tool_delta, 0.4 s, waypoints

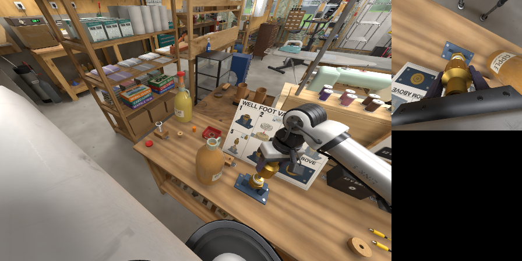R 259 423 242, 0 100 -1, -100 0 -5, 57. Base. Camera 611, 0 70 72, 100 0 0

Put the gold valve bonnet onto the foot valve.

R496503547500499488490 B500500500
